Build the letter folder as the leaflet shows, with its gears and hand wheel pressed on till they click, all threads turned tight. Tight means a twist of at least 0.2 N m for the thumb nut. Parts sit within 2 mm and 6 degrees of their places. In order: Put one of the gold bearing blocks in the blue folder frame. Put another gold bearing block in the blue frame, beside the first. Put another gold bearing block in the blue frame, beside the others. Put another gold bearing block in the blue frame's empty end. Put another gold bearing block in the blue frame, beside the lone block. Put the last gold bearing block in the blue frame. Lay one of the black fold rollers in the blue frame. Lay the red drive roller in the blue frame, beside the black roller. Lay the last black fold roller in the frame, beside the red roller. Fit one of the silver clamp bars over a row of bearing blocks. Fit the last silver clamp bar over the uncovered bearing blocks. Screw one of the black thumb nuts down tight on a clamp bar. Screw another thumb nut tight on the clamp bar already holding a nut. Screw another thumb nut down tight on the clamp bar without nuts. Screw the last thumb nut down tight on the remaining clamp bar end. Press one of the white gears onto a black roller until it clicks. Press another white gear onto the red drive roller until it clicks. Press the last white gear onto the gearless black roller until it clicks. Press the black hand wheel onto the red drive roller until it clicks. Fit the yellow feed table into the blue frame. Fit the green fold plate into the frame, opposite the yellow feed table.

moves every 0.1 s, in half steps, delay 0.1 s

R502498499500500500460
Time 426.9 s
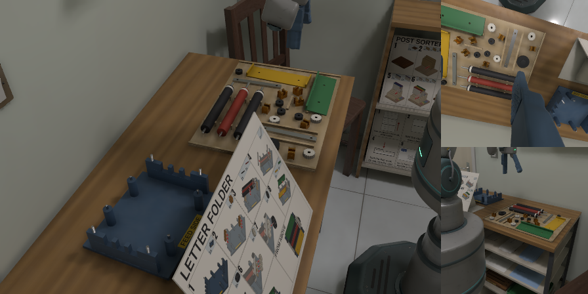C540 R540627489500600499462499407090e623520470

R506502509498502501460
R511510526497506503460
R517528547495512504460
R521550563494518507470
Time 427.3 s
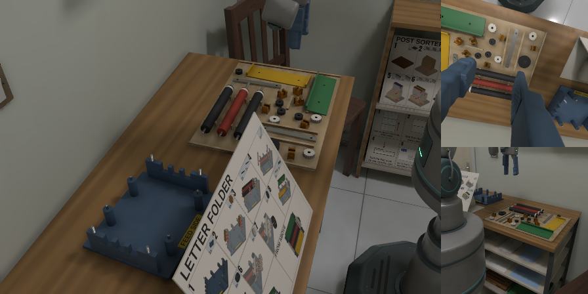C540 R541628492499600498460497409051e623520471

R523570573493520508500
R525580579491522509500
R526582582492524509500
R526584583491524508500
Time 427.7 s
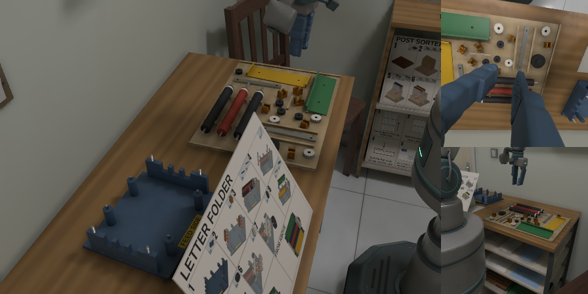C540 R545645509492599491445488417026e619524482

R526584582491522508500
R525584582490522507500
R527582582491522508500
R525582580493522507500
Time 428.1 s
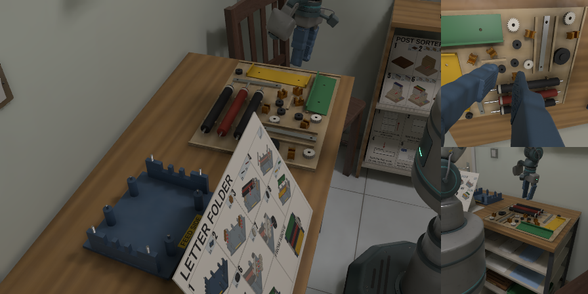C540 R549660524486598486435480426026e615529493

R524576572492520506500
R518568560493518505500
R515554544496514505500
R509542527498508503500
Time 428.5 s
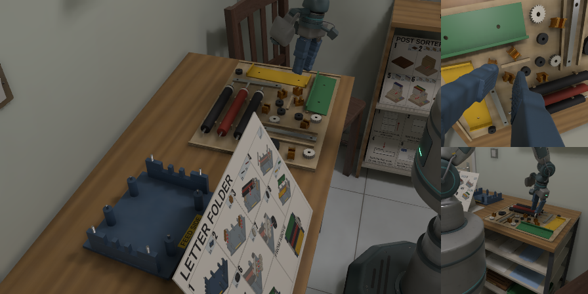C540 R553676539480596482427473437026e611539508

R506526512499504502500
hold
R501500498
hold
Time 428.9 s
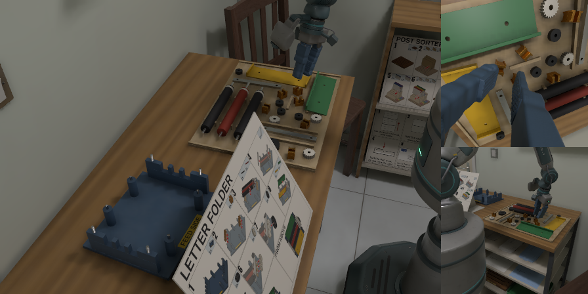C540 R554681542479596482425472440026e610543513

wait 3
R501496496
R502494494
hold
hold
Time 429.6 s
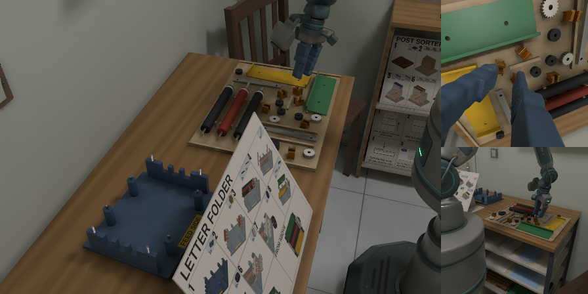C540 R554681541479596482425472440026e610543512

hold
R500512500
R496526502
R495538504
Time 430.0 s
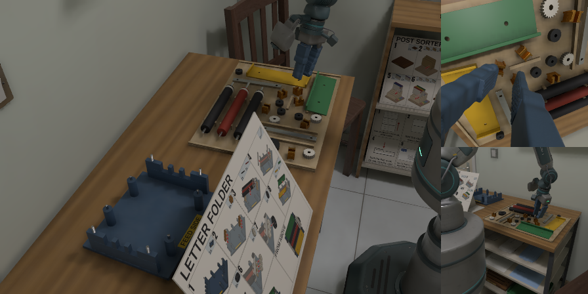C540 R554683542479596482425472440026e609545514

R495536504502502501500
R495534504
R496530502
R497528500
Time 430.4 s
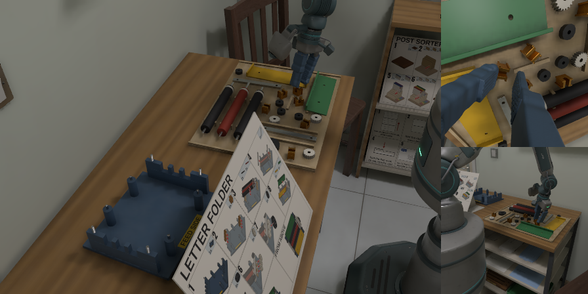C540 R553690543478596483425472440026e606549516

R501526498
R501524498
R501520498
R501512498
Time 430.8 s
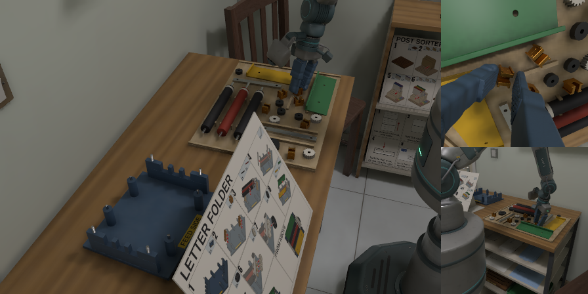C540 R552696543478596483425472440026e604553518

hold
hold
hold
R502498497500500500484
hold
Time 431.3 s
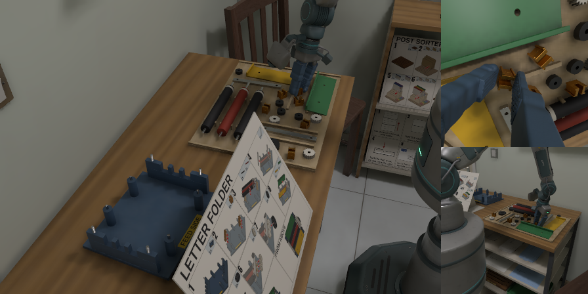C540 R552697543478596483425472440026e603554519

hold
hold
R500486497
R500464497
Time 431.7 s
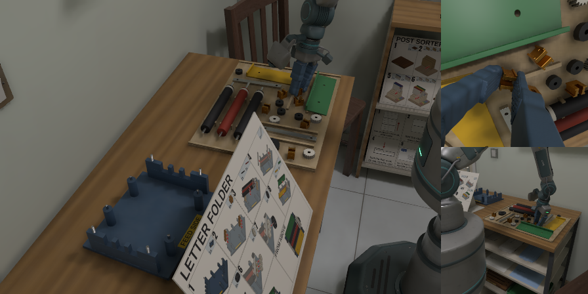C540 R553697543478596483425472440020e603554519

R489442488502498501500
R474434467500496503500
R450444440500492503500
R428464416499488504500
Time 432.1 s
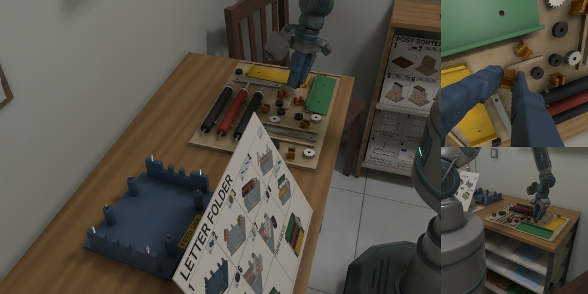C540 R547685537477596483427472438019e605546512

R412478400499486504500
R410484394498486506500
R408482394496486507500
R408484395496486507500
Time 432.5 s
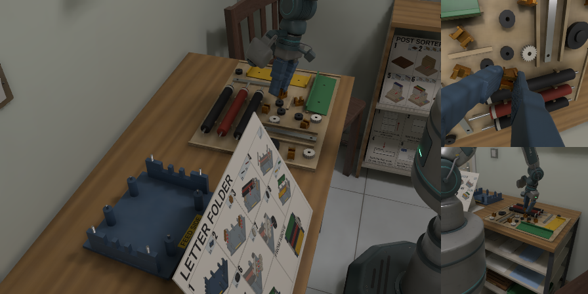C540 R532682519477595480433470432019e598546503

R408484393499486507500
R407484394499486507500
R407482395499486507500
R408484397497486508500
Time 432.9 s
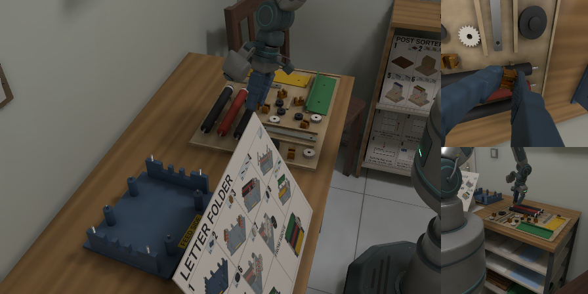C540 R511679496476594477442467425019e588549488

R407484395498486510500
R408484394498486510500
R408484395499486508500
R408484397498486507500
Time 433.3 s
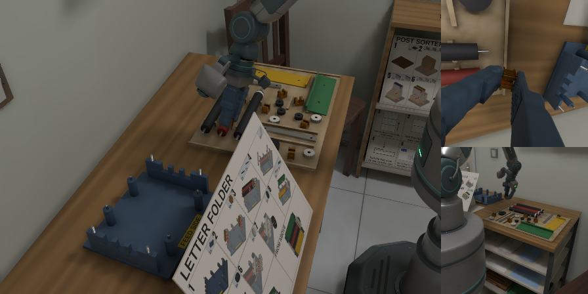C540 R492676474474593474452464420019e581555477

R407484397499486508500
R407482397497488510500
R414488402499488508500
R422498413498488508500
